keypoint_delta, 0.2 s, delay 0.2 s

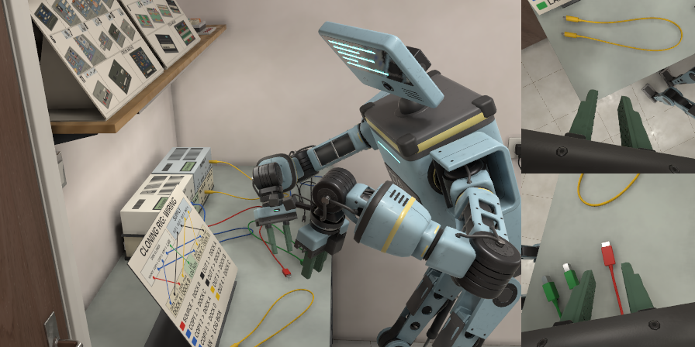R 19 837 1512, 15 87 -48, -95 0 -30, 33. L 77 677 1130, -21 96 21, 70 -1 71, 26. Base. Camera 900, -2 37 93, 100 5 0

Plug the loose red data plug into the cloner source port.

R502525486498499499507500501 L500500500 B500500500
